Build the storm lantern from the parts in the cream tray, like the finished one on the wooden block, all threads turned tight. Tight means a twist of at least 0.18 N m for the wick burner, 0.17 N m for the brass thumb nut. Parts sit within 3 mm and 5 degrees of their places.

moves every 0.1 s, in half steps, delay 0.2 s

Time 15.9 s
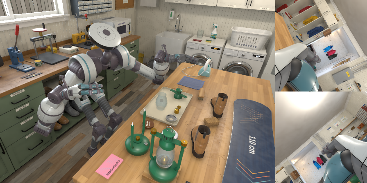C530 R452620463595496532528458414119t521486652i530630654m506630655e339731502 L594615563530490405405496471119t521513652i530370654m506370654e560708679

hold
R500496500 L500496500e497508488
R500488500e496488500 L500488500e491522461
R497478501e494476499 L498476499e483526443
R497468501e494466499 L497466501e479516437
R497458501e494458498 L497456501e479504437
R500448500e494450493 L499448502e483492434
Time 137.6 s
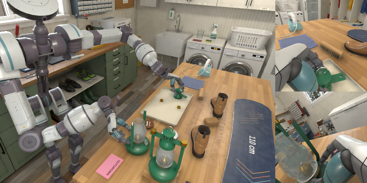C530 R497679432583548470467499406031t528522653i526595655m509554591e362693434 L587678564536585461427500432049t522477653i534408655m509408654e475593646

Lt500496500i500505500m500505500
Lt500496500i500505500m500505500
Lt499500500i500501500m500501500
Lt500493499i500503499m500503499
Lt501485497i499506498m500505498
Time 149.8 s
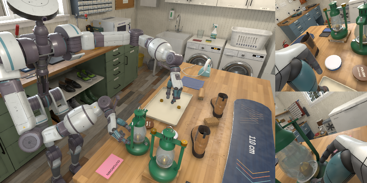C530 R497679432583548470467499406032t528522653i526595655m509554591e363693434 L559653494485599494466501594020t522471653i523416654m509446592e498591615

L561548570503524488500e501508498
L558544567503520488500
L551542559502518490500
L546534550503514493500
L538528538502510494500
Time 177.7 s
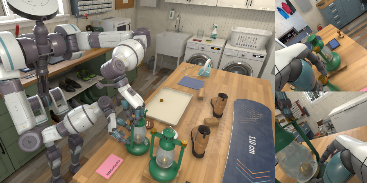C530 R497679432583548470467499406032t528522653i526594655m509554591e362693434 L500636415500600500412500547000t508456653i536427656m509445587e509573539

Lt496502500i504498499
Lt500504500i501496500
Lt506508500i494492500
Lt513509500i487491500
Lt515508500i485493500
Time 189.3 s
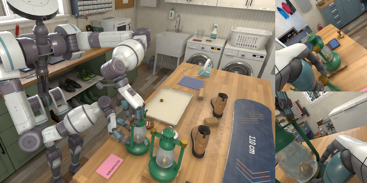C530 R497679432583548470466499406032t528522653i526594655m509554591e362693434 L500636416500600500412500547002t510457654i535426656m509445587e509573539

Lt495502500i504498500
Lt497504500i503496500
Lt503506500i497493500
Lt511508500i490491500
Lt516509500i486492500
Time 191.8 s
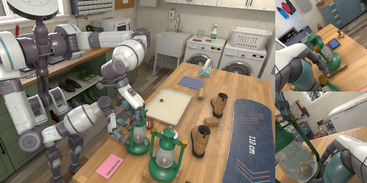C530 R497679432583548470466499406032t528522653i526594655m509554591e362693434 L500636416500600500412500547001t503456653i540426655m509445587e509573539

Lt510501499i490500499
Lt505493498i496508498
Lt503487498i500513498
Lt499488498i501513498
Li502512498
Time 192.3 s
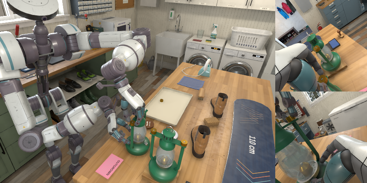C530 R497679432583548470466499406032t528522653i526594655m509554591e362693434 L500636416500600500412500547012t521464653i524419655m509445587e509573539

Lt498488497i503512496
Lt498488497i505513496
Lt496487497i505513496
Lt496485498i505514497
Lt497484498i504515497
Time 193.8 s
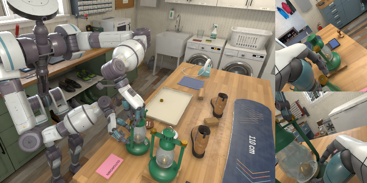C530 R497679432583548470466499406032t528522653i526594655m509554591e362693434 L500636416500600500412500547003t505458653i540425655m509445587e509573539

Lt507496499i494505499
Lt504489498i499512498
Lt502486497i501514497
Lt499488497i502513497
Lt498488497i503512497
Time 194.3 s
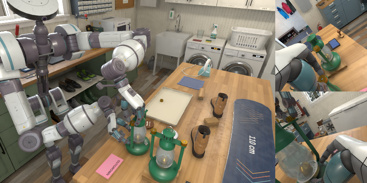C530 R497679432583548470466499406032t528522653i526594655m509554591e362693434 L500636416500600500412500547009t521462653i524421655m509445587e509573539

Lt497488498i504513497
Lt497487498i505513497
Lt497486498i505514497
Lt498485497i505514496
Lt499484498i503514497
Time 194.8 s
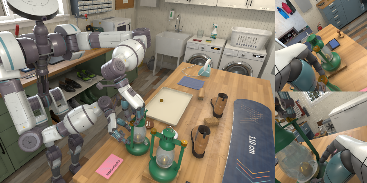C530 R497679432583548470466499406032t528522653i526594655m509554591e362693434 L500636415500600500412500547006t515460654i529423656m509445587e509573539

Lt500485498i501514496
Lt502486498i499514496
Lt496498500i503502500
Lt496501500i505499500
Lt497503500i504497500
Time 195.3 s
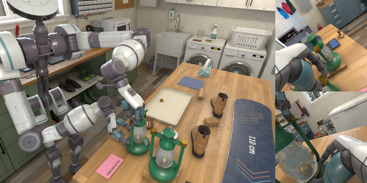C530 R497679432583548470467499406032t528522653i526594655m509554591e362693434 L500636416500600500412500547000t507454653i537429655m509445587e509573539

Lt502506500i498494500
Lt509509500i491491500
Lt515509500i486491500
Lt514506500i487495500
Lt509499499i492502499
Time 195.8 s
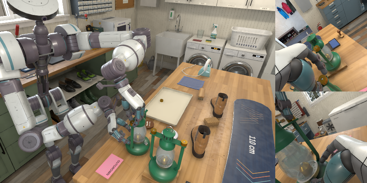C530 R497679432583548470466499406032t528522653i526594655m509554591e362693434 L500636416500600500412500547005t507459654i537423655m509445587e509573539

Lt505492498i497509498
Lt503487497i500513497
Lt499488498i501513498
L503504497i502512498
Lt498488498i504512497
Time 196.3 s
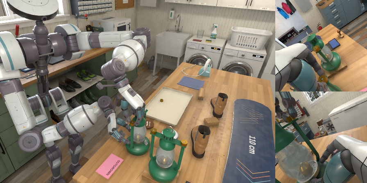C530 R497679432583548470466499406032t528522653i526594655m509554591e362693434 L500636416500600500412500547008t521462653i524421655m509445587e509573539

Lt497487497i505513496
Lt497486497i505513496
Lt498485498i505514497
Lt499485498i504514497
Lt500485498i503515497
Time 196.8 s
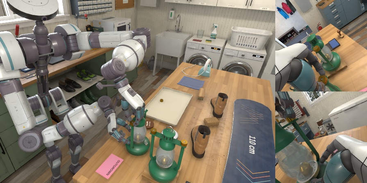C530 R497679432583548470466499406032t528522653i526594655m509554591e362693434 L500636415500600500412500547005t514459653i530423655m509445587e509573539

Lt501485498
Lt497497500i503503500
Lt496500500i504499500
Lt496502500i504498500
Lt500504500i501495499
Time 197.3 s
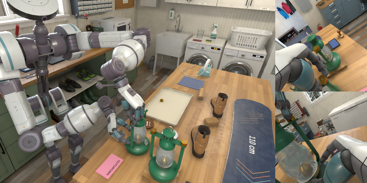C530 R497679432583548470467499406032t528522653i526594655m509554591e362693434 L500636416500600500412500547000t506455653i538429656m509445587e509573539

Lt506508500i494492500
Lt513509500i487491500
Lt515508500i485493500
Lt511502499i489499499
Lt506495499i495506499
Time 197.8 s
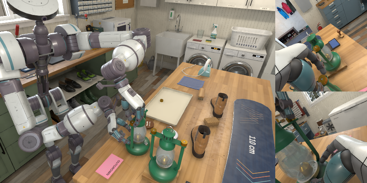C530 R497679432583548470467499406032t528522653i526594655m509554591e362693434 L500636416500600500412500547010t513463654i532419655m509445587e509573539

Lt503488498i499512498
Lt502487498i501513498
Lt499489497i502513497
Lt498489497i503512497
Lt497488497i505513496
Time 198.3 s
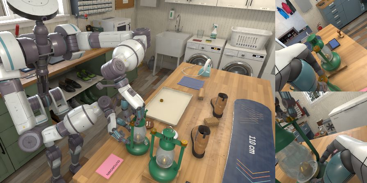C530 R497679432583548470466499406032t528522653i526594655m509554591e362693434 L500636416500600500412500547008t521461653i523422655m509445587e509573539

Lt497487498i506513497
Lt497486498i506514497
Lt497485498i504514497
Lt499485498i503514496
Lt501485498i501514496
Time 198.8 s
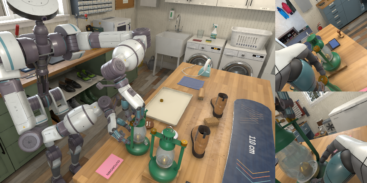C530 R497679432583548470466499406032t528522653i526594655m509554591e362693434 L500636416500600500412500547004t513459653i532424656m509445587e509573539

Li500514496
Lt496499500i503501500
Lt495502500i504498500
Lt497504500i502496500
Lt503507500i497493500
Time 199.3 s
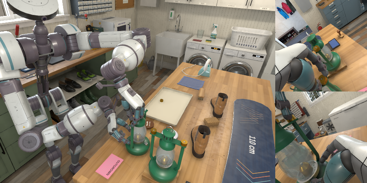C530 R497679432583548470467499406032t528522653i526594655m509554591e362693434 L500636416500600500412500547000t505454653i539429655m509445587e509573539

Lt511509500i490491500
Lt516509500i486492500
Lt514505500i488496500
Lt508498499i493503499
Lt504490498i498510498
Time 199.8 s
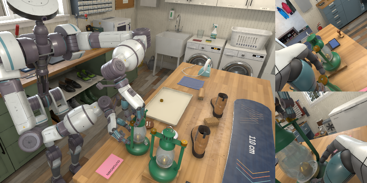C530 R497679432583548470467499406032t528522653i526594655m509554591e362693434 L500636416500600500412500547012t516464653i529419655m509445587e509573539

Lt502486498i500513498
Lt499488498i502513498
Lt498489498
Lt498488497i504512497
Lt497487497i505513496
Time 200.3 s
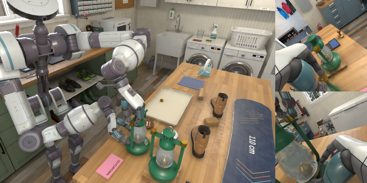C530 R497679432583548470467499406032t528522653i526594655m509554591e362693434 L500636416500600500412500547007t520461653i524422655m509445587e509573539

Lt496486497i505514496
Lt496485498i504514497
Lt498484498i503514497
Lt500484498i502515496
Lt502485498
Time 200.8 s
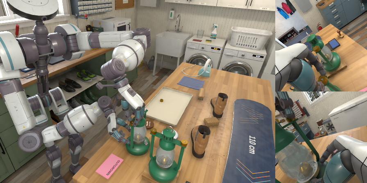C530 R497679432583548470467499406032t528522653i526594655m509554591e362693434 L500636415500600500412500547003t512458654i532425656m509445587e509573539

Lt496498500i503502500
Lt495501500i504499500
Lt496502500i504498500
Lt501505500i500495500
Lt508508500i493492500
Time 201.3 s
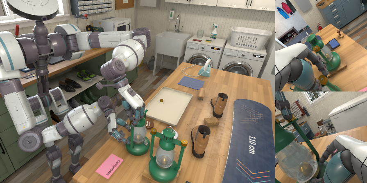C530 R497679432583548470467499406032t528522653i526594655m509554591e362693434 L500636416500600500412500547000t504455654i539428655m509445587e509573539

Lt515509500i487491500
Lt515508500i486494500
Lt510501499i490500499
Lt505493498i496508498
Lt503487498i500513498
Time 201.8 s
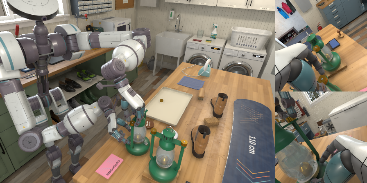C530 R497679432583548470467499406032t528522653i526594655m509554591e362693434 L500636416500600500412500547012t517464654i528418655m509445587e509573539

Lt499488498i501513498
Li502512498
Lt498488497i503512497
Lt498488497i505513496
Lt496487497i505513496
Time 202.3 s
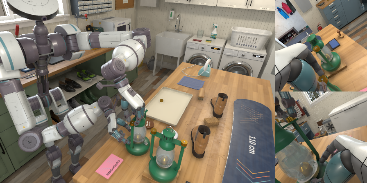C530 R497679432583548470467499406032t528522653i526594655m509554591e362693434 L500636415500600500412500547008t520461653i524422656m509445587e509573539

Lt496485497i505514496
Lt497484498i504514497
Lt498484498i503515497
Lt501485498
Lt497497500i503504499
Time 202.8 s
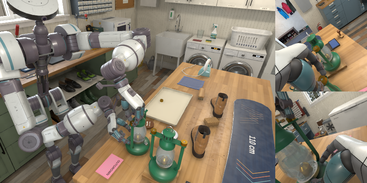C530 R497679432583548470467499406032t528522653i526594655m509554591e362693434 L500636415500600500412500547002t510457653i533425656m509445587e509573539

Lt496500500i504500499
Lt495502500i505499499
Lt499503500i502497500
Lt505507500i496493500
L503504497t513509500i489491500
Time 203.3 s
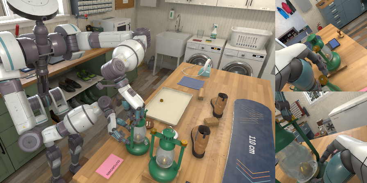C530 R497679432583548470466499406032t528522653i526594655m509554591e362693434 L500636416500600500412500547000t503456653i540428655m509445587e509573539

Lt515508500i485492500
Lt512504500i488497500
Lt507496499i494505499
Lt504489498i499512498
Lt502486498i501514498
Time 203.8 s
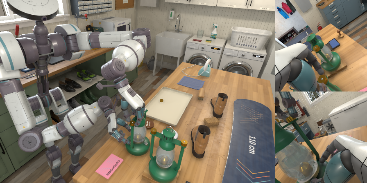C530 R497679432583548470467499406032t528522653i526594655m509554591e362693434 L500636416500600500412500547013t519465654i526418655m509445587e509573539

Lt499488498
Lt498488497i503512497
Lt497488497i504513497
Lt497487497i505513496
Lt496486497i505514496
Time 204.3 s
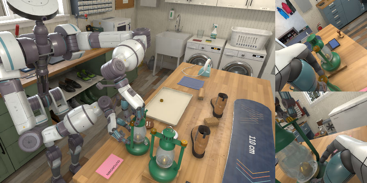C530 R497679432583548470467499406032t528522653i526594655m509554591e362693434 L500636415500600500412500547007t519461654i525422656m509445587e509573539

Lt497485497i505515496
Lt498484498i504515497
Lt500484498i502515496
Lt501485498
Lt495497499i503502499
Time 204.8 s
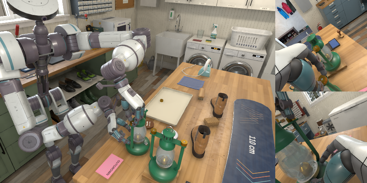C530 R497679432583548470466499406032t528522653i526594655m509554591e362693434 L500636416500600500412500547001t511457654i535426656m509445587e509573539

Lt493500499i504499500
Lt494501499i503497500
Lt501505500i498494500
Lt509509500i491492500
Lt515509500i486492500
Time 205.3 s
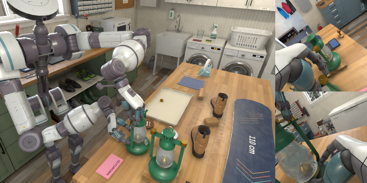C530 R497679432583548470466499406032t528522653i526594655m509554591e362693434 L500636416500600500412500547000t503456653i540427655m509445587e509573539

Lt514506500i487495500
Lt509499499i492501499
Lt505492499i497509499
Lt503487498i500513498
Lt500488498i502513498
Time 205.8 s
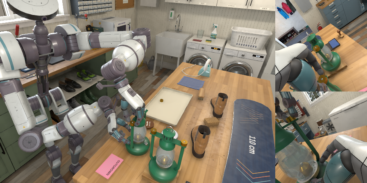C530 R497679432583548470466499406032t528522653i526594655m509554591e362693434 L500636416500600500412500547011t520463653i524419655m509445587e509573539

Lt499489497
Lt498488497i504512496
Lt497488497i505513496
Lt495487497i505513496
Lt495485498i505514497
Lt495484498i504515497
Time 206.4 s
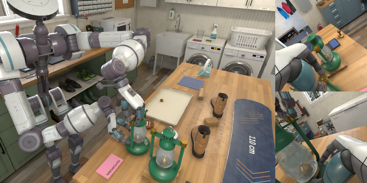C530 R497679432583548470466499406032t528522653i526594655m509554591e362693434 L500636416500600500412500547007t520461653i527422655m509445587e509573539

Lt496484498i503516497
Lt497484497
Lt499488498i500510497
Lt495493499i501503499
Lt491498499i505497500
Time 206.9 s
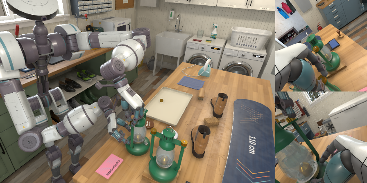C530 R497679432583548470467499406032t528521653i526594655m509554591e362693434 L499636415500600500412500547001t514458655i536428656m509445587e509573539

Lt491500498i505495500
Lt497503498i500492500
Lt507508499i493490500
Lt514510500i487491501
Lt515508500i486493500
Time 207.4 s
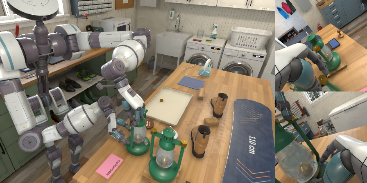C530 R497679432583548470467499406032t528522653i526595655m509554591e362693434 L500636416500600500412500547000t504456654i540427655m509445587e509573539

Lt499499500i500501500m500500501
Lt503501500i496499500m500501505
Lt503502500i496499500m500501506
Li495498500
Lt503500500i497501500
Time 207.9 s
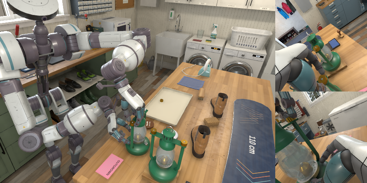C530 R497679432583548470467499406032t528522653i526594655m509554591e362693434 L500636416500600500412500547011t515463654i530419655m509445588e509573539

L505480498t501502500i498499500e497482501
L505450498t501505500i498495500e495466502
L506418501t501506500e493456506
L507408505e493456510
L517412527e498464534
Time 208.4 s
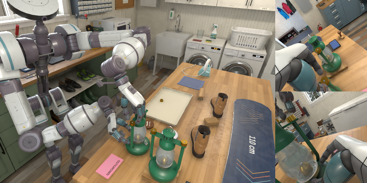C530 R497679432583548470467499406032t528522653i526594655m509554591e362693434 L500633416500600500412500547015t521467654i523417655m509446593e508570540

L529432554502504501500e502474560
L539470576e508496586
L542506588501506503500e509512600
L544534591499506502500e507524605
L544546589502506501500
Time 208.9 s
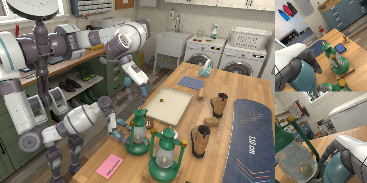C530 R497679432583548470467499406032t528521653i526594655m509554591e362693434 L504612424501600500412501548022t522472654i522413655m509446593e508562552

L541550586502508501500
L541552586501508503500
L541552587499508502500e488534604
L542550588500506500500e482530601
L541550587502508501500e478530602
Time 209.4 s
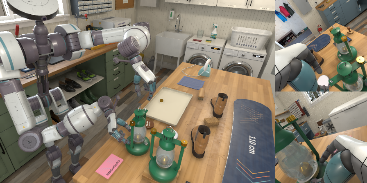C530 R497679432583548470467499406032t528522653i526594655m509554591e362693434 L514622450500600500416500554022t522472654i522412655m509446593e509571579

L541548586501508503500
L541550586501508503500
L541550587500508500500
L541550587500508500500
L542550588500508500500
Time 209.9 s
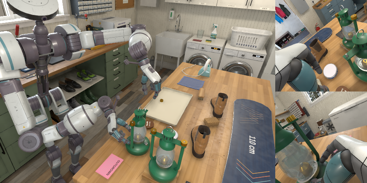C530 R497679432583548470467499406032t528522653i526594655m509554591e362693434 L523633471500600500419500559022t522472654i522412655m509446593e502580605

L543550586499508502500e455518579
L541550586501508503500
L541548587502508501500
L541550587500508500500
L541550587500506500500
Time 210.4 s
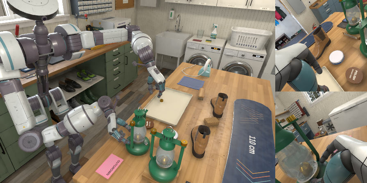C530 R497679432583548470467499406032t528522653i526594655m509554591e362693434 L534646497500600500425500566022t522472654i522412655m509446593e491586627

L541550587500506500500
L541550587500506500500
L541550586499506502500
L540548583501506503500
L536544577502506501500
